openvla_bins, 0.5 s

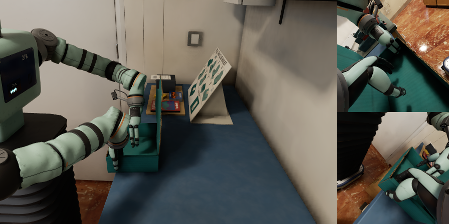R -163 171 803, -2 96 29, -6 -29 96, 5, tips 13 31 103, 18 48 105, 3 49 104. L -123 93 903, -4 87 49, -16 -49 86, 55, tips 12 -6 105, 17 -77 105, 3 -70 106. Base. Camera 1382, 2 -91 -42

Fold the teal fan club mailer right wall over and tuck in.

128 128 127 127 128 128 0 128 122 131 128 132 129 128 129 129 143 131 62 160 139 137 194 128 128 128 128 128 128 127 125 127 128 128 128
